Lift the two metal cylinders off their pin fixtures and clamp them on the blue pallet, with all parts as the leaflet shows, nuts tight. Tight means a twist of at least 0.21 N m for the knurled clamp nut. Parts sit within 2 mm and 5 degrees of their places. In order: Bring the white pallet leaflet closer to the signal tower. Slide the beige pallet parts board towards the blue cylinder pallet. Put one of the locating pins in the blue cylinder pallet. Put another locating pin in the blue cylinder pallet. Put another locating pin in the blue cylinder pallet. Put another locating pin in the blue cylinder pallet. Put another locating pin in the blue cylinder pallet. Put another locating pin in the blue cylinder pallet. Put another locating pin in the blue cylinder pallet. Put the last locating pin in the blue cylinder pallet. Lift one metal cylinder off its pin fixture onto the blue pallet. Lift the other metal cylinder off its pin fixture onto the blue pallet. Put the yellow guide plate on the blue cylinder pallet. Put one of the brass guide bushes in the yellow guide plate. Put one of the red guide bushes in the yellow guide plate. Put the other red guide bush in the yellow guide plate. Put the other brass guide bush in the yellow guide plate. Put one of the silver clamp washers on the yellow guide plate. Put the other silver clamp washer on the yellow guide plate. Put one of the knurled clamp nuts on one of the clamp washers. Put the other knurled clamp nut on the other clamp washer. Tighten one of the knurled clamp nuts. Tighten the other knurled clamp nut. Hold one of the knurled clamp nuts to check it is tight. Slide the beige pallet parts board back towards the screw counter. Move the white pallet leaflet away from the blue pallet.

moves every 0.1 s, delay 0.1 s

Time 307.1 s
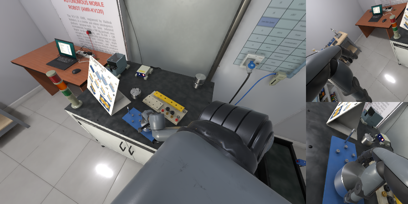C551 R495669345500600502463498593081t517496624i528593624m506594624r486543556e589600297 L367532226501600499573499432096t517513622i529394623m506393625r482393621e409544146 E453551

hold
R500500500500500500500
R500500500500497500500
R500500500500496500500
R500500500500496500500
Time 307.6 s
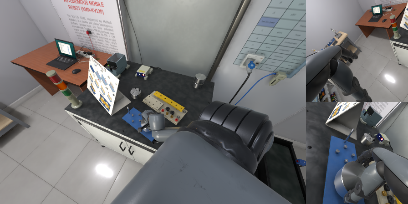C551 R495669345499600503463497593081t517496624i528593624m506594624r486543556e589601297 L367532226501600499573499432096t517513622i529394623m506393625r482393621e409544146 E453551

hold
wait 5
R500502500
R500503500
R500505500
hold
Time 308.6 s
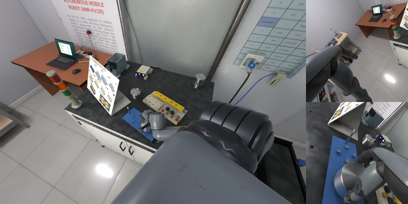C551 R494669345499600503460497592081t517496624i528593624m506594624r486543556e589600298 L367532226501600499573499432096t517513622i529394623m506393625r482393621e409544146 E453551

R500498500
hold
hold
hold
hold
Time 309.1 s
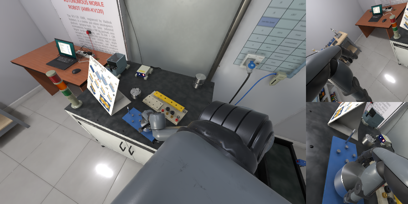C551 R495669345500600502460498592081t517496623i528593624m506594624r486543556e590600297 L367532226501600499573499432096t517513622i529394623m506393625r482393621e409544146 E453551

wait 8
Rt501530501i499484501m499487500
hold
hold
hold
hold
R501497500
R501495500
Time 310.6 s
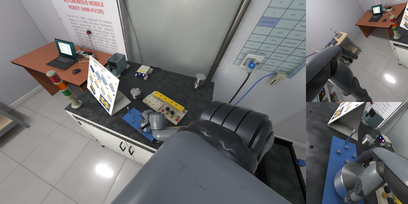C551 R494669345499600503460497592081t517496624i528593625m506594625r486543556e590600297 L367532226501600499573499432096t517513622i529394623m506393625r482393621e409544146 E453551

R500494501
R499493500
hold
R500496499
hold
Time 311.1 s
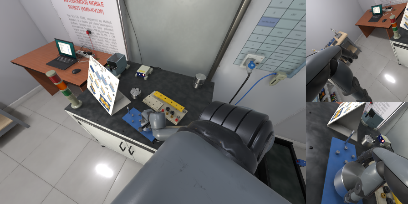C551 R495667345499600502460497592081t516497624i528593625m506594625r486543556e590599297 L367532226501600499573499432096t517513622i529394623m506393625r482393621e409544146 E453551

hold
hold
R500501500
R500504500
R500503499
R500501499
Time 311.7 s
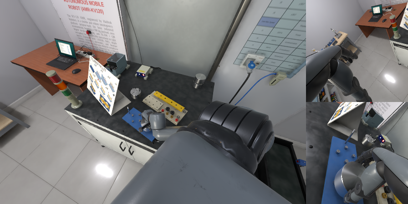C551 R495669345499600503460497592081t516497624i528593625m506594625r486543556e590600297 L367532226501600499573499432096t517513622i529394623m506393625r482393621e409544146 E453551

R500502499500498500500
R500501499500495500500
R501500499500494500500
R501500500500495500500
R500500500500496500500
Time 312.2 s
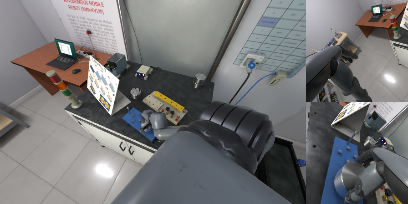C551 R495669345499600503454497589081t516497624i528593625m506594625r486543556e591598298 L367532226501600499573499432096t517513622i529394623m506393625r482393621e409544146 E453551

R500500500500496500500
R500499500500495500500t503529500i499483500m499485499
R500499500500495500500
R500499500500496501500
R500499500500496501500
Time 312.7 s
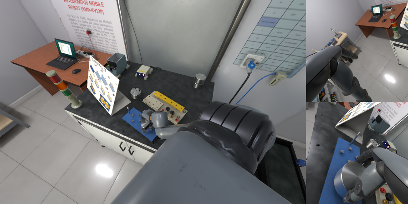C551 R495669345499600503447497585081t517496623i528593625m506594625r486543556e592596300 L367532226501600499573499432096t517513622i529394623m506393625r482393621e409544146 E453551

R500499500500496500500
R500499500500496500500
R500499500500496500500
R500499500500496500500
R500500500500495500500
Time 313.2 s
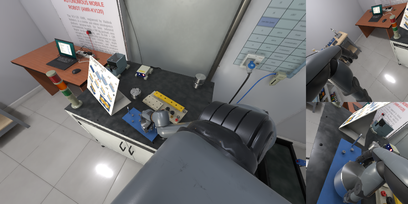C551 R495669345499600503442497582081t518496623i528593625m506594625r486543556e593594302 L367532226501600499573499432096t517513622i529394623m506393625r482393621e409544146 E453551

R500500500500496500500
R500499499500497500500
R500499499500498500500
R500500500500502500500t500530501i499484500m499487499
R500499500500508500500
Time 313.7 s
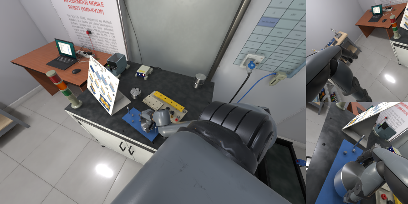C551 R495669345499600503437497578081t518496623i528593625m506594625r486543556e593592303 L367532226501600499573499432096t517513622i529394623m506393625r482393621e409544146 E453551

R500499500500511500500
R500499500500513501500
R500499500500514500500
R500500500500513500500
R500499500500511500500t504530501i499484501m499486499
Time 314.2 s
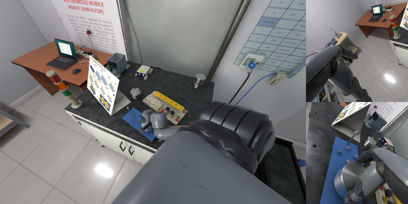C551 R495669345499600503456497590081t515496623i528592625m506594625r486543556e591598298 L367532226501600499573499432096t517513622i529394623m506393625r482393621e409544146 E453551

R500499500500509500500
R500500500500506500500
R500500500500505500500
R500499500500504500500
R500500500500504500500
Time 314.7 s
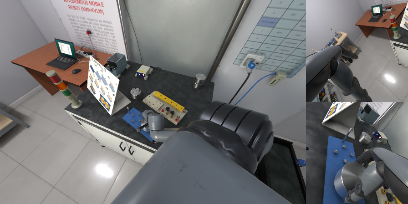C551 R495669345499600503469497595081t516496623i528593625m506594625r486543556e588603294 L367532226501600499573499432096t517513622i529394623m506393625r482393621e409544146 E453551

R500500500500504500500
R500499500500504500500
R500500500500504500500
R500500500500504500500
R500499500500504500500
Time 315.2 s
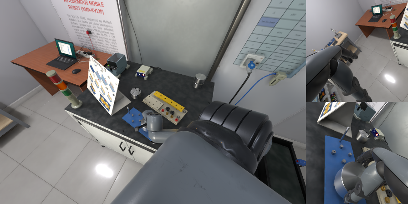C551 R495669345499600503475497597081t516496623i528593625m506594625r486543556e586605292 L367532226501600499573499432096t517513622i529394623m506393625r482393621e409544146 E453551

R500499500500505500500
R500499500500505500500
R500499500500504500500
R500500500500504500500
R500499500500504500500
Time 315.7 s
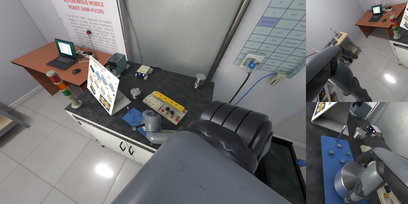C551 R495669345500600503483497598081t516496623i528593625m506594625r486543556e584607291 L367532226501600499573499432096t517513622i529394623m506393625r482393621e409544146 E453551

R500499500500504500500
R500499500500504500500
hold
hold
hold
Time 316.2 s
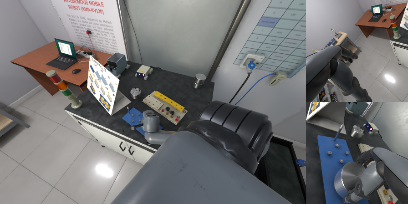C551 R495669345500600503488497599081t516496623i528593625m506594625r486543556e583609289 L367532226501600499573499432096t517513622i529394623m506393625r482393621e409544146 E453551

R500500499
Rt504530501i499484500m499486499
R500501499500499500500
R500501499500498500500
R500501499500497500500
R500501499500497500500
R500500499500497500500
R500500500500497500500
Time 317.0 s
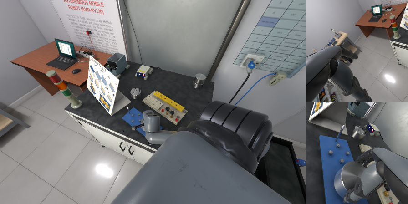C551 R494669345500600503485497599081t518496624i528593625m506594625r486543556e583608290 L367532226501600499573499432096t517513622i529394623m506393625r482393621e409544146 E453551

R500501500500497500500
R500500500500497500500
R500500500500496500500t500530500i499484500m499487499
R500500500500496500500
R501500500500497500500
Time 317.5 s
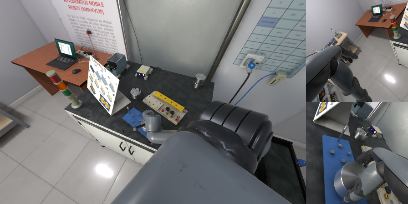C551 R494669345500600503479497598081t519496624i528593625m506594625r486543556e585607291 L367532226501600499573499432096t517513622i529394623m506393625r482393621e409544146 E453551

R501500500500497500500
R500500500500497500500
R500500500500497501500
R501500500500496501500
R501500500500496500500
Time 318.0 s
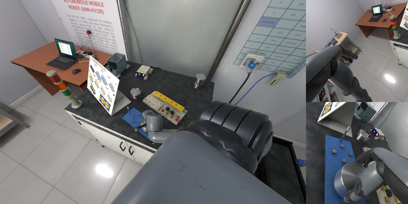C551 R495669345500600503474497597081t518496623i528593625m506594625r486543556e586605292 L367532226501600499573499432096t517513622i529394623m506393625r482393621e409544146 E453551

R500500501500497500500
R500500501500497500500
R500501500500495500500
R500500500500493500500
R501500500500493500500t500530500i500484500m499486499
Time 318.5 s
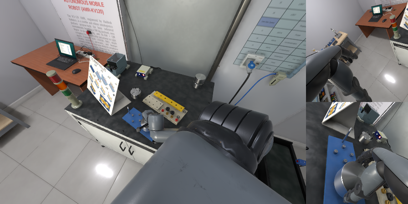C551 R495669345499600503467497594081t518496623i528593625m506594625r486543556e588603293 L367532226501600499573499432096t517513622i529394623m506393625r482393621e409544146 E453551

R501501501500493500500i500484500m499486499
R500500500500494500500i500484500m499486499
R500500500500495500500i500484501m499486499
R500500500500495501500i500484501m499486499
R501500501500496501500i500484501m499486499
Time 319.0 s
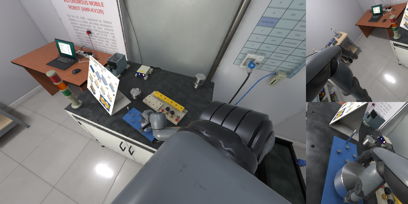C551 R495669345499600503457497590081t517496623i528593625m506594625r486543556e590600296 L367532226501600499573499432096t517513622i529394623m506393625r482393621e409544146 E453551

R500500500500497500500i500484500m499486499
Ri500484500m499486499
R500500500500499500500i500484500m499486499
Ri500484500m499486499
R500501500500499500500i500484500m499486499
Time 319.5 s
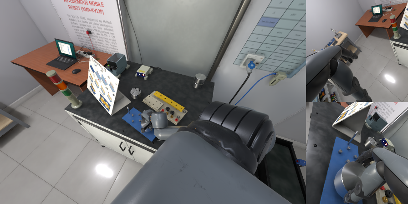C551 R495669345499600503453497588081t517496623i528593625m506594625r486543556e591599296 L367532226501600499573499432096t517513622i529394623m506393625r482393621e409544146 E453551

R500501500500498500500t501530501i500484501m499486499
R500500500500497500500i500484501m499486499
R501500500500497500500i500484501m499486499
Ri500484500m499486499
R500501501500498500500i500484500m499486499
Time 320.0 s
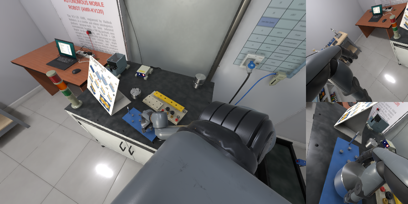C551 R495669345499600503450497586081t517496623i528593625m506594625r486543556e592598297 L367532226501600499573499432096t517513622i529394623m506393625r482393621e409544146 E453551

Ri500484500m499486499
R500500500i500485500m499487499
R500500500500499500500i500485500m499487499
R500500500500498500500i500485500m499486499
R501500500500497501500i500484500m499486499
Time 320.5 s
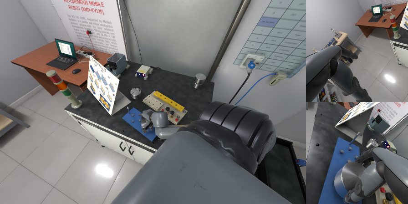C551 R495669345499600503448497585081t516496623i528593625m506594625r486543556e592597298 L367532226501600499573499432096t517513622i529394623m506393625r482393621e409544146 E453551

R501500500500497501500i500484500m499486499
R500500500500497500500t502530500i500484500m499486499
R500500501500497500500i500485500m499486499
R500500501500497500500i500485501m499487499
R500500501500496500500t502530501i500485501m499487499
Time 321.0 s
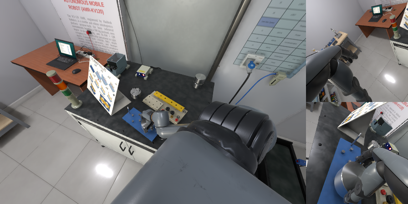C551 R495669345499600502444497583081t516496623i528593625m506594625r486543556e593595299 L367532226501600499573499432096t517513622i529394623m506393625r482393621e409544146 E453551

R500500500500496500500i500484501m499486499
R500501500500497500500i500484500m499486499
R500501500500497500500i500484500m499486499
R501500500500496500500i500484500m499486499
R501500500500496500500i500484500m499486499
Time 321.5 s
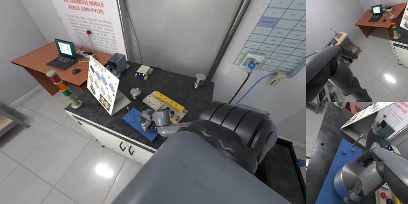C551 R495669345499600503439497580081t517496623i528593625m506594625r486543556e593594301 L367532226501600499573499432096t517513622i529394623m506393625r482393621e409544146 E453551

R501501500500497500500i500484500m499486499
R500500500500498500500i500484500m499486499
R500500500500498500500i500484500m499486499
Ri500484500m499486499
Ri500484500m499487499
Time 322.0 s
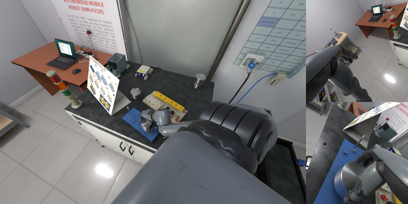C551 R495669345499600503435497576081t517496623i528593624m506594625r486543556e594592302 L367532226501600499573499432096t517513622i529394623m506393625r482393621e409544146 E453551

R500500500500499500500i500484500m499487499
R500500500500498500500i500484500m499487499
Rt501530500i500484500m499487499
Ri500484500m499487499
Ri500484500m499487499
